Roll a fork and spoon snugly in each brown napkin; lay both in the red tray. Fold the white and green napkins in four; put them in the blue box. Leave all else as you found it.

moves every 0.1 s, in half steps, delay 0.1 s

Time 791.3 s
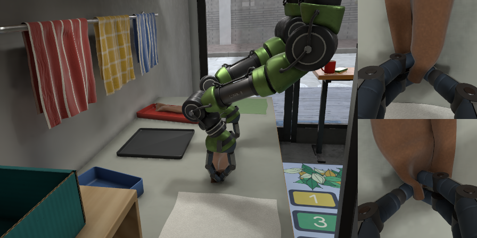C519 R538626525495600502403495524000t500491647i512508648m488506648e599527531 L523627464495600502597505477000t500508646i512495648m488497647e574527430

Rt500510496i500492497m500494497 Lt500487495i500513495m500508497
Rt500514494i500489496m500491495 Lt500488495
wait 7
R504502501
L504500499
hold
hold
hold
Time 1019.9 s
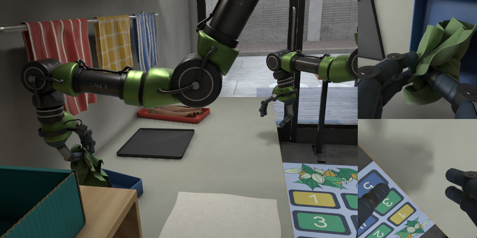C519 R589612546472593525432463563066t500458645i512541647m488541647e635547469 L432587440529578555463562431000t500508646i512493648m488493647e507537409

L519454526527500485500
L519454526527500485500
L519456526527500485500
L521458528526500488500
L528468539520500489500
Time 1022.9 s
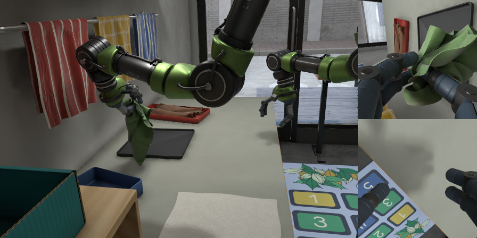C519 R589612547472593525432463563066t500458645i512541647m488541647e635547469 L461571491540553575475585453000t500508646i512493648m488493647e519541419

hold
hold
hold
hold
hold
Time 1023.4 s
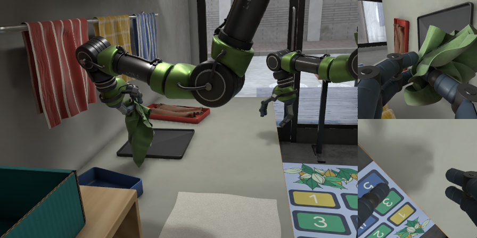C519 R589612547472593525432463563066t500458645i512541647m488541647e635547469 L461571491540553575475585453000t500508646i512493648m488493647e519541419

hold
hold
hold
hold
hold
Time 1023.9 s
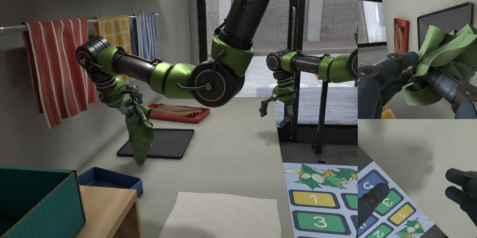C519 R589612547472593525432463563066t500458645i512541647m488541647e635547469 L461571491540553575475585453000t500508646i512493648m488493647e519541419

hold
hold
hold
hold
hold
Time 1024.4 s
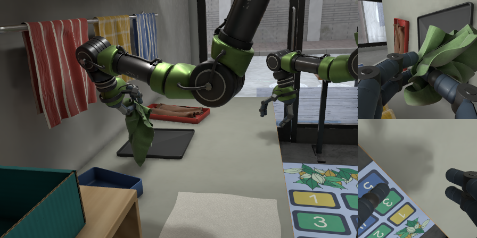C519 R589612547472593525432463563066t500458645i512541647m488541647e635547469 L461571491540553575475585453000t500508646i512493648m488493647e519541419

hold
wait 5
L517498484
L533498465
L544498453
L548496450
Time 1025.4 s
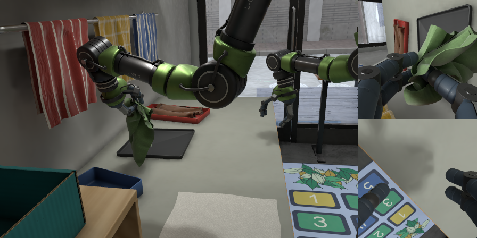C519 R589612547472593525432463563066t500458645i512541647m488541647e635547469 L463571489540553575475585453000t500508646i512493648m488493647e521542418

L549496447
L550496449
L553496453
L557496456
L562496457
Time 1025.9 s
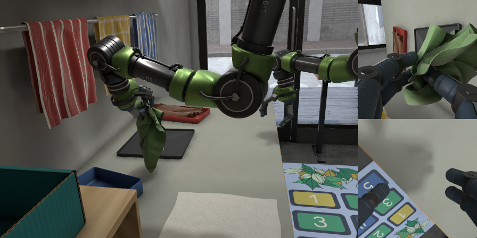C519 R589612547472593525432463563066t500458645i512541647m488541647e635547469 L472571479540553575475585453000t500508646i512493648m488493647e532546412

L564496458
L566496458
L561496461
L545496471
hold
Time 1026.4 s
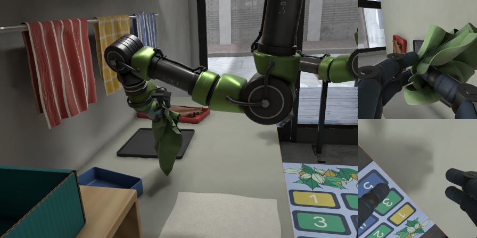C519 R589612547472593525432463563066t500458645i512541647m488541647e635547469 L485570470539553575475585453000t500508646i512493648m488493647e545548406

hold
hold
hold
hold
hold
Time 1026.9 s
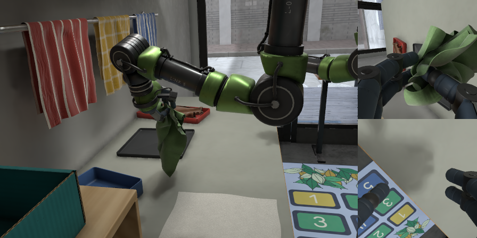C519 R589612547472593525432463563066t500458645i512541647m488541647e635547469 L488570468540553575475585453000t500508646i512493648m488493647e548548405

hold
L501500498
L501500498
hold
hold
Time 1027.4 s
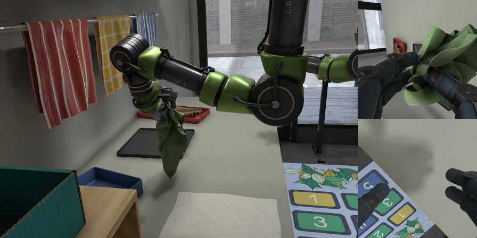C519 R589612547472593525432463563066t500458645i512541647m488541647e635547469 L488570468540553575475585453000t500508646i512493648m488493647e548548405

hold
hold
B500499501
B499492505
B498482511
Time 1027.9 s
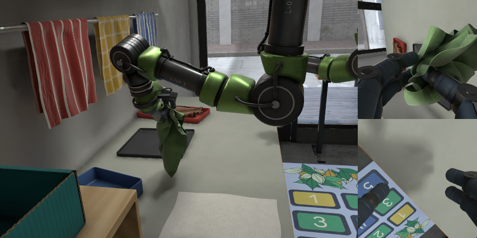C519 R589612547472593525431463562066t500458645i512541647m488541647e635547469 L488570468540553575475585453000t500508646i512493648m488493647e548548405

L507498503500500500500 B498470518
B497460524
B497452529
B497445533
B496440536
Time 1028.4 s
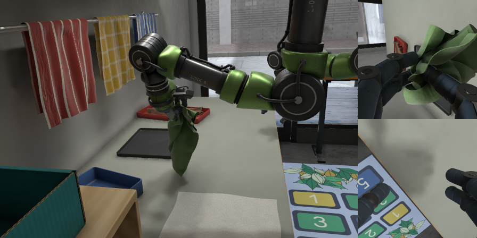C519 R593612557470593523427463557066t500458645i512541647m488541647e644547484 L498570471534553578478585452000t500508646i512493648m488493647e563548413

B496437538
B497437539
B497439538
B496443535
B496448531
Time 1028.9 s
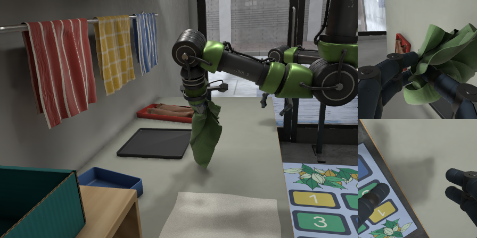C519 R598612579467593518420463546066t500458645i512541647m488541647e660547514 L517570480523553582486585449000t500508646i512493648m488493647e589548432

B497455527
B498464522
B498475516
B499487509
hold
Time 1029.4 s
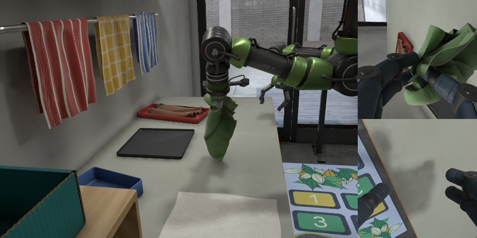C519 R600612595466593515416463538066t500458645i512541647m488541647e668547535 L529570489515553583490585448000t500508646i512493648m488493647e605548446

hold
hold
hold
hold
hold
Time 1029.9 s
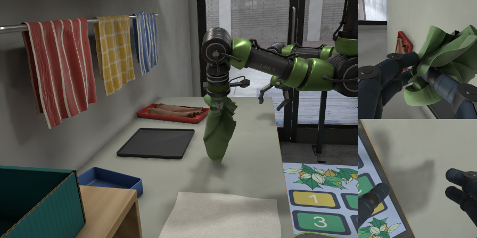C519 R599612594466593515415463538066t500458645i512541647m488541647e668547535 L528570487514553584491585448000t500508646i512493648m488493647e606548447

hold
hold
hold
hold
hold
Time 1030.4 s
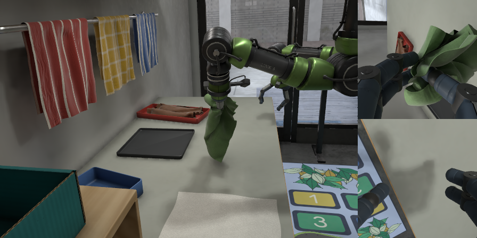C519 R600612595466593515415463538066t500458645i512541647m488541647e668547535 L529570488514553584491585448000t500508646i512493648m488493647e606548447

hold
hold
hold
hold
hold
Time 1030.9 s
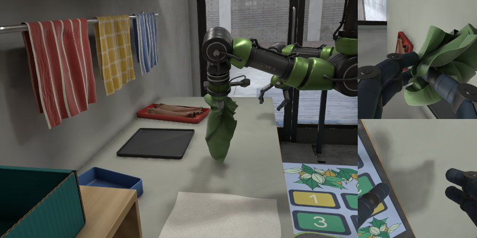C519 R600612594466593515415463538066t500458645i512541647m488541647e668547535 L529570488514553584491585448000t500508646i512493648m488493647e606548447

hold
hold
hold
hold
hold
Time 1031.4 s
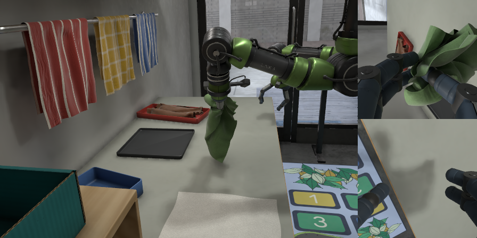C519 R600612594466593515415463538066t500458645i512541647m488541647e668547535 L529570488514553584491585448000t500508646i512493648m488493647e606548447

hold
hold
hold
hold
hold
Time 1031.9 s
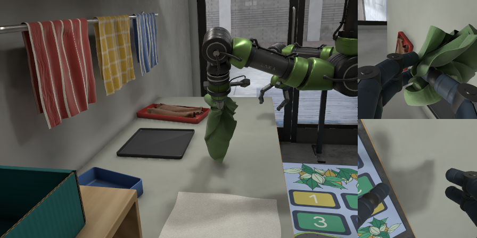C519 R600612594466593515415463538066t500458645i512541647m488541647e668547535 L529570488514553584491585448000t500508646i512493648m488493647e606548447

hold
hold
hold
L508514515490502502500
L515530529481504505500
L520544541473506506500
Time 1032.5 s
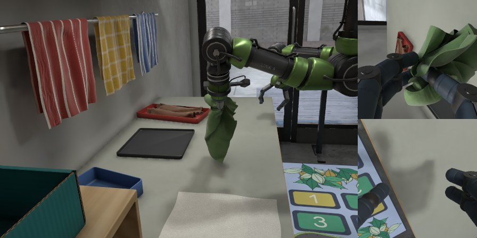C519 R600612594466593515415463538066t500458645i512541647m488541647e668547535 L529571488514554583491584447000t500508646i512493648m488493647e606548447

L521548544471506507500
L522548548471504507500
L522546550471504507500
L525546552471504507500
L525546552471504507500
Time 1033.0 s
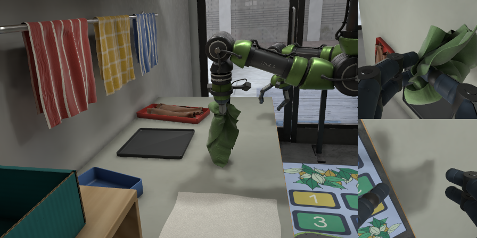C519 R600612594466593515415463538066t500458645i512541647m488541647e668547535 L533581497515570570485571432000t500508646i512493648m488493647e608548447

L523546552471504507500
L523548554471504507500
L524548558473502506500
L526548560475502506500
L527548563477500506500
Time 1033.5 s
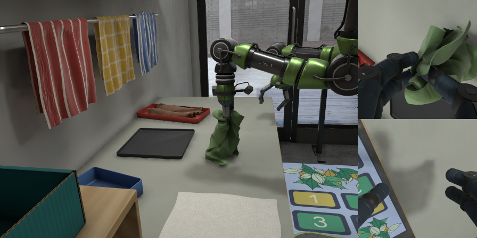C519 R600612594466593515415463538066t500458645i512541647m488541647e668547535 L537591508513584553480555419000t500508646i512493647m488493647e606548448

L529550563477500506500
L528550565477500506500
L527550563477500506500
L528548565477500506500
L527548563479500505500
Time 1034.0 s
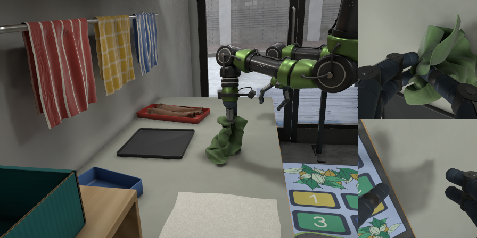C519 R600612594466593515415463538066t500458645i512541647m488541647e668547535 L542601520510592539478540411000t500508646i512493647m488493647e602548454

L527544563481500505500
L525540562482500504500
L524536560483500506500
L524536560485500506500
L524536560484500504500
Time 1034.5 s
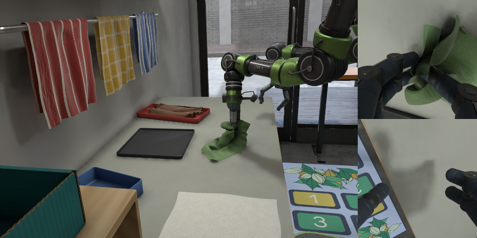C519 R600612595466593515415463538066t500458645i512541647m488541647e668547535 L548612534506597523477524406000t500508646i512493647m488493647e596545466

L523536560484500504500
L523534560484500504500
L522534558484500504500
L520528551488500503500
L516522539490500502500
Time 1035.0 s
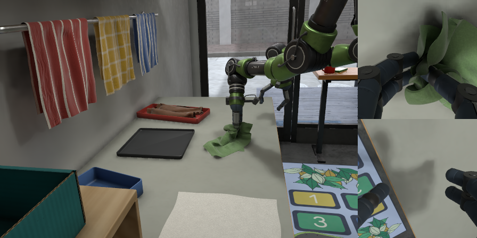C519 R600612595466593515415463538066t500458645i512541647m488541647e668547535 L552619546503599513476513404000t500508646i512493647m488493647e592539482

L514516532492500502500
L511514528492500502500
L511514528492500502500
L510514526494500501500
L508510517496500501500
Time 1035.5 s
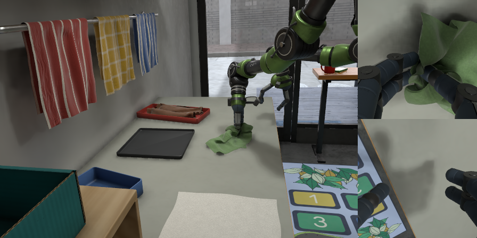C519 R600612595466593515415463538066t500458645i512541647m488541647e668547535 L555624555501600505476505403000t500508646i512493647m488493647e589531496

L504504507
hold
hold
hold
hold
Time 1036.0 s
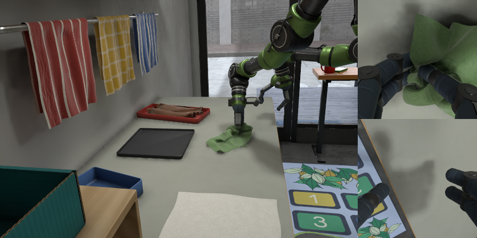C519 R600612595466593515415463538066t500458645i512541647m488541647e668547535 L556625557501600503476503403000t500508646i512493647m488493647e588527502

L502500501t500489495i500509496m500509496
L503500503t500495497i500505497m500504497
L503500505t500505499i500495499m500494499
L503500505t500503500i500498499m500497499
L503498505t500512500i500489499m500488500
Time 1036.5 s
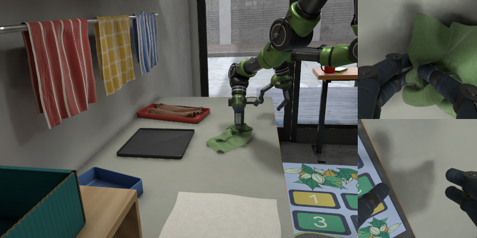C519 R600612595466593515415463538066t500458645i512541647m488541647e668547535 L556625558501600503476503403001t500509645i512492647m488492646e587526503

L503498505t500507500i500494500m500494500
L503498505t500514500i500490500m500490500
L503498505t500505500i500496500m500496500
L503498505t500507500i500492500m500493500
L503498505t500503500m500495500
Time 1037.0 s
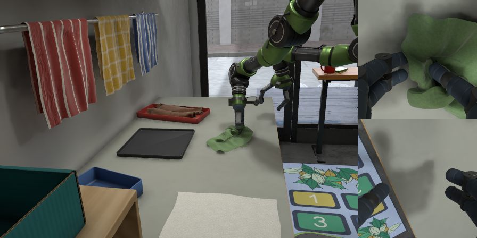C519 R600612595466593515415463538066t500458645i512541647m488541647e668547535 L557625559501600503476503403023t500522645i512482646m488481646e587524506

L501498506t500505500i500493500m500493500
L501498506
L503498505t500505500i500494500m500494500
L503496505t500504500
L501492506504500499500t500505500i500494500m500495500
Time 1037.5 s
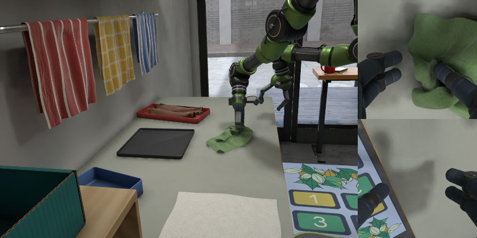C519 R600612595466593515415463538066t500458645i512541647m488541647e668547535 L557625561501600503476503403038t500528645i512473646m488473646e586520510

L503482503508500498500t500504500m500496500
L504476499510500498500t500505500i500495500m500495500
L505472495512500497500t500504500i500496500m500496500
L503470497512500497500t500505500i500495500m500495500
L505470497514500497500m500496500
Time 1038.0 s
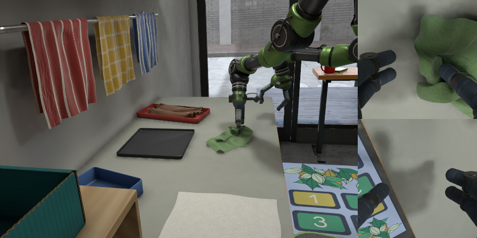C519 R600612595466593515415463538066t500458645i512541647m488541647e668547535 L557622562502600508476508403049t500534645i512467646m488468646e588527503

L511466485516494498500t500505500i500495500m500495500
L520462471518488498500m500496500
L525456457520484497500t500505500i500495500m500495500
L528454452522484497500m500496500
L527454450522482497500t500505500i500495500m500495500
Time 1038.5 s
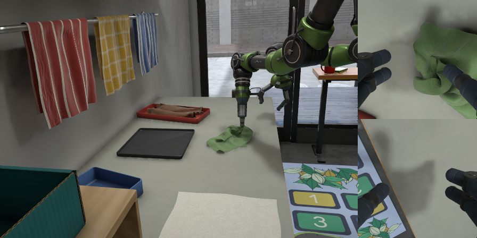C519 R600612595466593515415463538066t500458645i512541647m488541647e668547535 L560614558503598521483521404062t500540645i512461646m488461646e593537487

L528454452522482499500
L526456455522482499500t500505500i500495500m500495500
L528456454522482497500
L528454454522482497500t500505500i500495500m500495500
L526456455520484497500
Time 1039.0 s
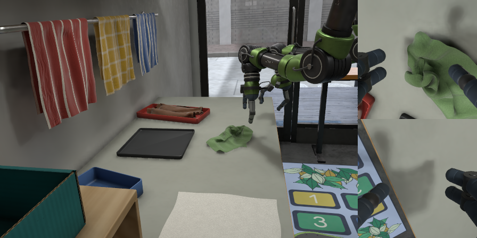C519 R600612595466593515415463538066t500458645i512541647m488541647e668547535 L566605549501593536495536407074t500546645i512455646m488455646e600545468

L519468467514488499500
hold
hold
hold
hold
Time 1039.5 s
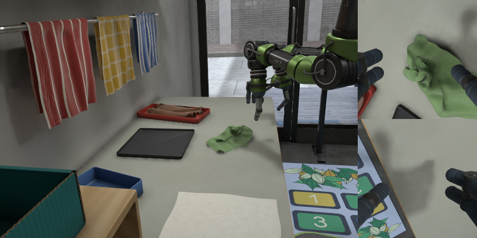C519 R600612594466593515415463538066t500458645i512541647m488541647e668547535 L569600545499590543502543410079t500549645i512452646m488453646e604547458

hold
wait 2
L501500496
L499500496
hold
hold
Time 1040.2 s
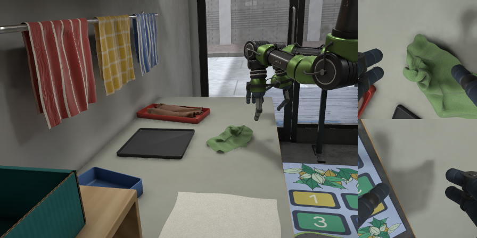C519 R600612595466593515415463538066t500458645i512541647m488541647e668547535 L568600545499590543502543410080t500549645i512452646m488453646e604547458

L501500498
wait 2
R478498485499496502500t500501500i500499500m500499500 L481502488501488496500t500497500i500502500m500502500
R454498470497494503500 L460506479501474494500t500493500i500505500m500505500
R435498458495492503500t500504500i500497500m500497500 L444510470500464492500t500498500i500502500m500502500
R429498453495490503500t500502500i500498500m500498500 L439512469500460492500t500494500i500505500m500505500
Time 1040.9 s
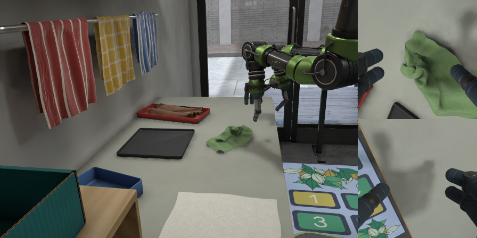C519 R597612593465593514415462537065t500458645i512540647m488540647e668547537 L566600543498590543507543410076t500547645i512454646m488454646e604547458

R427498453495490503500t500504500i500497500m500497500 L439512467500460492500t500498500i500502500m500502500
R427498453495488505500t500501500i500499500m500499500 L439512467500460492500t500494500i500505500m500505500
R427498453495490505500 L439510467500460492500t500499500i500501500m500501500
R429498453495490505500t500501500 L439510467500460492500t500495500i500504500m500504500
R427496453495490505500i500499500m500499500 L439510469500460492500t500498500
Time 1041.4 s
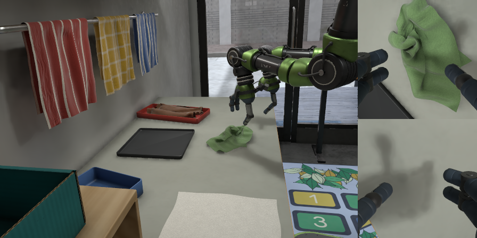C519 R581612583462592508413461532059t500462645i512538647m488538647e663548543 L552603537491590542535542416065t500541645i512459646m488459646e601547458

R427498453493490506500i500499500 L439512467500460492500t500496500
R427498453493488506500t500504500i500497500m500497500 L439512467500460492500i500503500m500503500
R429498453493488504500t500501500i500499500m500499500 L440512471500460492500t500497500
R438502457494488499500i500499500m500499500 L448516488498464490500t500493499i500506500m500506500
R446508463494488493500 L458522504493466487500t500498500i500501500m500501500
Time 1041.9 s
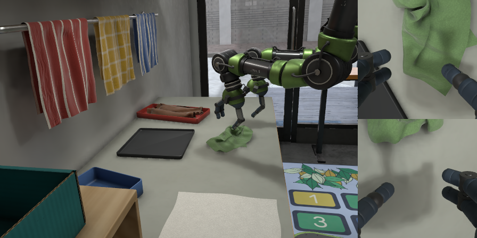C519 R567612575459591502413460528056t500464646i512537647m488537647e654548547 L541606531486591539558539429059t500538645i512462646m488462646e597547459

R451512468493486489500t500499500 L467526516490468484500t500501500i500501500m500501500
R454514470493486489500 L468528522490468482500
R455514467493486487500 L469530524490468482500
R457514467493486487500 L469530524490468482500
R457514467493486487500 L471528523490470482500
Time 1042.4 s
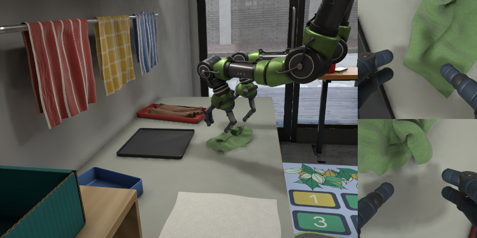C519 R555614567465593494408467520056t500463645i512536647m488536647e641547551 L531612533488595529579527445055t500536645i512464646m488464646e587543468

R460512468493488489500 L473526523492472481500
R472508478494490493500 L481518515493480487500
hold
R497500495 L499502502500496498500
R501498498500500500500 L502498500
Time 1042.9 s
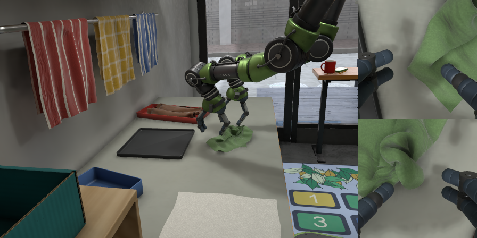C519 R548617562472595487404474514056t500463645i512536647m488536647e630545553 L526617537494597522590515458055t500537645i512464646m488464646e576537476

hold
hold
hold
hold
R500498500 L500498500
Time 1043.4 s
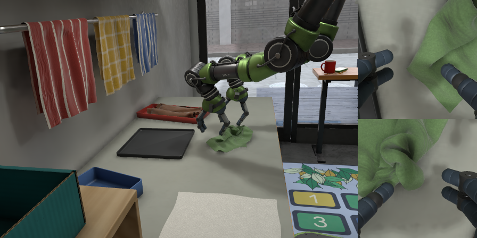C519 R548617561472595487404474514056t500463645i512536647m488536647e630545553 L526617537494597522590515459055t500537645i512464646m488464646e576537477

hold
hold
hold
R500508498501498494500 L502508500498500499500
R500518498501498487500 L502518500495502495500
R499524496500498484500 L502526501494504493500
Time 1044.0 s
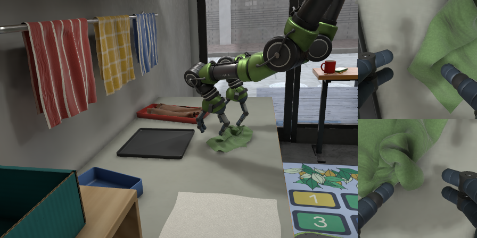C519 R548618562474596487404476514056t500463645i512536647m488536647e629545553 L526617537494597521590514459055t500537645i512464646m488464646e575537477

R499526496500498482500 L502528501494504493500
R499528494500498482500 L502528501492504494500
R499528494500496482500 L502526501492504494500
R501528496500496484500 L502528501492504492500
R501524496500498484500 L504524499494504493500
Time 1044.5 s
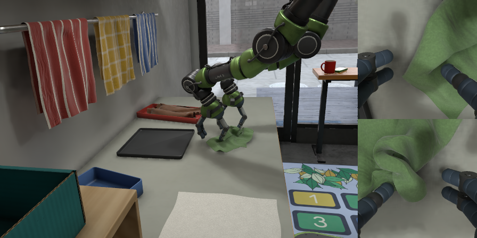C519 R547624561487598487401489512056t500463645i512536647m488536647e619541554 L526624538500599516589508456055t500537645i512464646m488464646e569531483

R501516498501498487500 L503516497495502495500
R500508498
R501502498
hold
hold
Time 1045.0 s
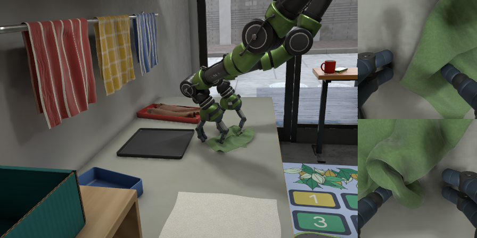C519 R547627560494599487401495511056t500463645i512536647m488536647e612538555 L526627538503599514589504454055t500537645i512464646m488464646e563524489

hold
Rt500499500
hold
L503496497
hold
hold
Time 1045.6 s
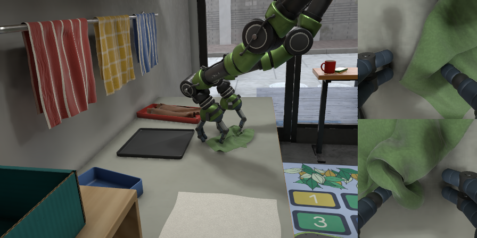C519 R547627560494599487401495510057t500463645i512536647m488536647e612538555 L526627538503599514589504454055t500537645i512464646m488464646e563524489

hold
hold
Rt500504500i500496500m500496500 Lt500496500i500504500m500504500
Rt500505500i500495500m500495500 L502500500t500495500i500505500m500505500
Rt500505500i500495500m500495500
Rt500505500i500495500m500495500 Lt500495500i500505500m500505500
